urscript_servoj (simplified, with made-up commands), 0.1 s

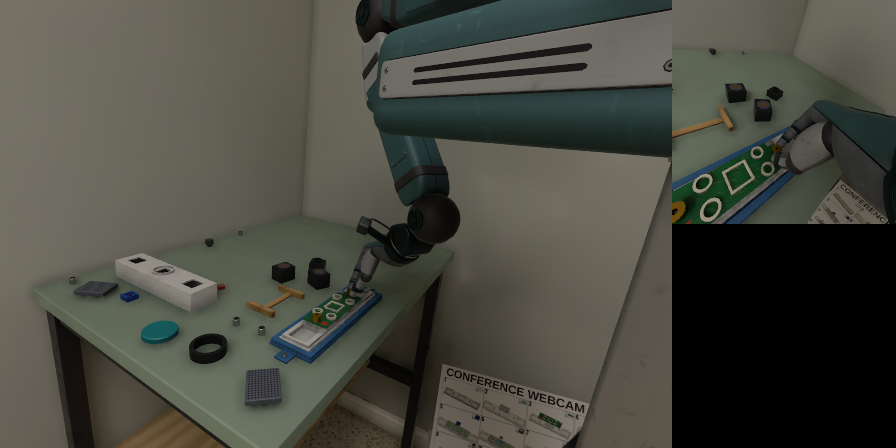R joints 5 83 134 -81 37, 370 4 838, 24 34 -91, 83 -56 1, 1, tips 13 35 124, 16 59 126, 6 44 67. Torso joints 837. Base. Camera -107 387 1133, 79 -55 -26, -55 -83 8
servoj([0.0914, 1.4451, 2.3396, -1.4111, 0.6502])
rq_move(251)
set_thumb([0.013, 0.035, 0.124])
set_index([0.016, 0.059, 0.126])
set_middle([0.006, 0.044, 0.067])
set_torso([0.837])
set_base([0.000, 0.000, 0.0000])

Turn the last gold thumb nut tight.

servoj([0.0974, 1.4707, 2.3294, -1.4480, 0.7191])
rq_move(255)
set_thumb([0.018, 0.041, 0.122])
set_index([0.017, 0.050, 0.123])
set_middle([0.006, 0.044, 0.064])
set_base([0.000, 0.000, 0.0002])
